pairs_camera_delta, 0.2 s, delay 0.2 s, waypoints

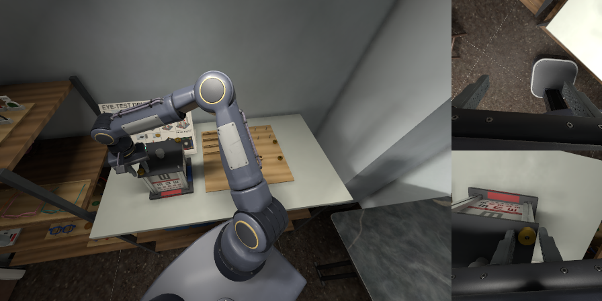R -323 78 645, 0 61 79, -91 32 -25, 35. L -548 234 358, 0 62 79, 74 -53 41, 110. Base. Head -42 52. Camera 1601, 0 -62 -79

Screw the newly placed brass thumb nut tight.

R: position x=+0 y=+0 z=+1 rotation rx=+0.1 ry=-30.1 rz=-38.7 grip=-21 | L: position x=+0 y=+0 z=+0 rotation rx=+0.0 ry=+0.0 rz=+0.0 | base forward=+0 left=+0 turn_left=+0.0 | head pan=+0.4 tilt=-0.1
